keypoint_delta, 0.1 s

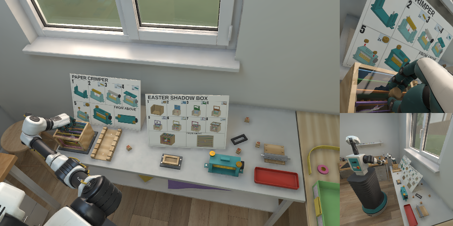R -617 1065 792, 10 99 11, 63 -15 77, 12, tips 14 34 123, 24 60 125, 5 62 125, -10 43 56, -22 41 51. Base. Camera 1202, -6 78 63, 100 7 0

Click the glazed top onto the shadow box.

R501516501509499505493503487t503518494i498489496m501489495r500499500l500500501 B500500500
